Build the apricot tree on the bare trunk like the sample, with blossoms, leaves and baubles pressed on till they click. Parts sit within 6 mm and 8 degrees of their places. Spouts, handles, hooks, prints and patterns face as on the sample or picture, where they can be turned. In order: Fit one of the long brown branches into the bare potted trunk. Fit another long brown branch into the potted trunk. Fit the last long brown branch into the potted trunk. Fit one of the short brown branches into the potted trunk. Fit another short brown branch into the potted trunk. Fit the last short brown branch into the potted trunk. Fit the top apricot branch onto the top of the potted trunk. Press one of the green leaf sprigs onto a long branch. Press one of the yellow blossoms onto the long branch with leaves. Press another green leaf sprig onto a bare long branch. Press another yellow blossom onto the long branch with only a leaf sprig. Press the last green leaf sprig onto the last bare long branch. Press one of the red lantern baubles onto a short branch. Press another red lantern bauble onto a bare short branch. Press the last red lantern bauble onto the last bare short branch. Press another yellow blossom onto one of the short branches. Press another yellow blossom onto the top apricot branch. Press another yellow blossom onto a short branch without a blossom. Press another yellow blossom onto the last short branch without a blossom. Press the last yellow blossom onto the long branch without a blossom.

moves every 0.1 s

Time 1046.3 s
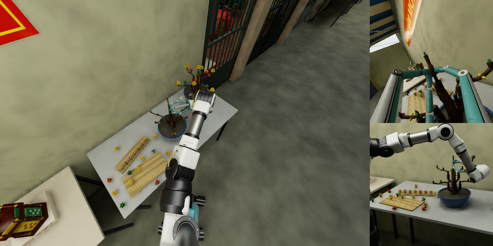C558 R472705408405497470481582554007t500492696i513507699m495497695e527636369 E417558

hold
R500505497
R500509497
R500512497
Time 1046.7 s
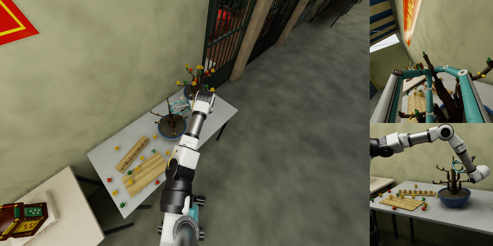C558 R472706408405497470481582554007t500491696i514506699m495497695e526637369 E417558

R499513498i463486483
R499513498
R499513498
R499513498
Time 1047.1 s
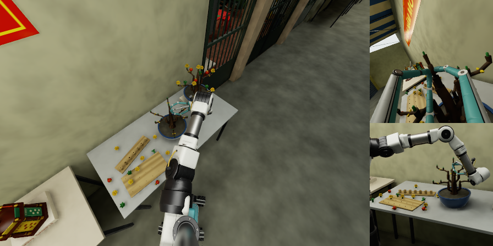C558 R473710408405497470481582554007t500491696i514506699m495496695e524640371 E417558

R499513498
hold
hold
hold
R499503498t500516494i466490486m522495491
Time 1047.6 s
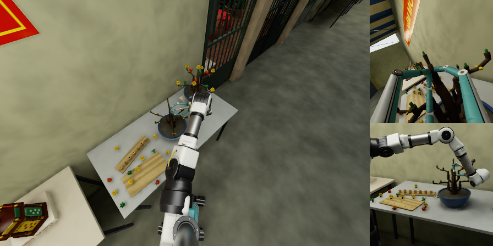C558 R473711408405497470481582554008t500491696i514506699m495496695e523642372 E417558

R499502498t500510497i477493492m514497495
R499501499t500504499i492498498m505499499
Rt500500499i501500500m500500499
R499500500t500499500m499501500
R500499500i502501500m499502500
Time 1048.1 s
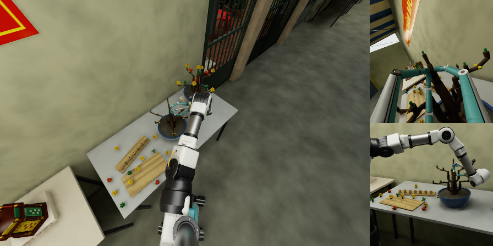C558 R473712408405498470481583553012t500488697i515506700m493495695e523642371 E417558

R502497501t500500499m498502501
R505496502t500501500m498503501
R509495503i501501500m498504501
R512494503t500500501m497505501e499510501
